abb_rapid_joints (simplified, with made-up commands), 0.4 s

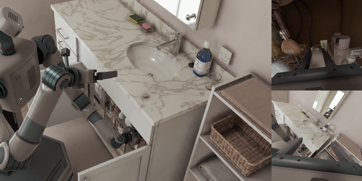R joints 95 35 -36 92 -67 85 -28, 577 -104 1163, 17 87 -47, 95 -3 31, 128. L joints 24 7 -28 49 -65 -74 -71, 684 419 362, 48 85 -19, 87 -49 0, 46. Torso joints 577. Camera 1013 -1008 1950, -22 72 -65, 93 36 8
T_ROB_R: MoveAbsJ [95.4,35.2,-36.3,91.9,-66.8,85.2,-27.9], v10, fine, tool0;
T_ROB_R: g_MoveTo 128.0;
T_ROB_L: MoveAbsJ [23.6,7.5,-28.1,49.5,-65.2,-74.2,-70.9], v10, fine, tool0;
T_ROB_L: g_MoveTo 46.2;
Set_torso [577.0];

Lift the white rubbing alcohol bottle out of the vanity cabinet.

T_ROB_L: MoveAbsJ [24.2,7.8,-27.9,48.5,-64.8,-73.2,-70.6], v30, fine, tool0;
